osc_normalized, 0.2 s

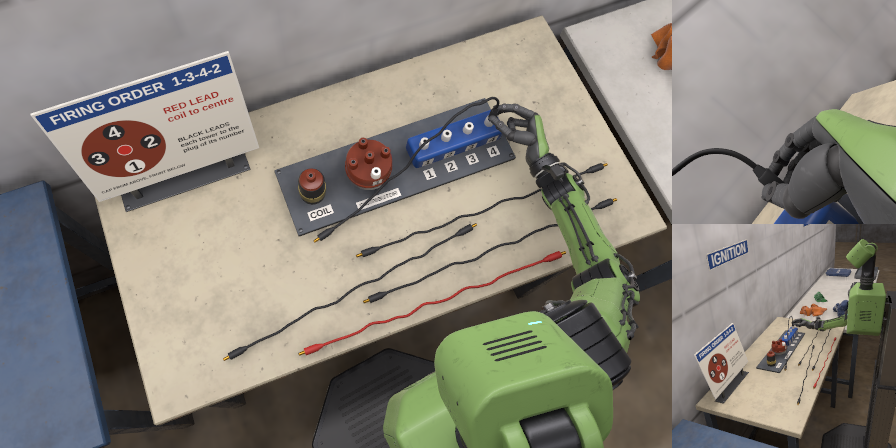R 532 -474 93, 81 59 -6, 59 -80 9, 8, tips 24 36 124, 27 60 126, 6 58 124, -10 43 56. Base. Camera 140 136 1242, 28 -15 -95, -47 -88 0

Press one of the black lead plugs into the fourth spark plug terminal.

[0.011, 0.001, 0.019, -0.001, -0.011, 0.006, 1.00, 0.013, -0.203, 0.118, 0.031, 0.108, 0.047, 0.017, 0.085, 0.045, 0.000, 0.000, 0.000, 0.000, 0.000, 0.000]
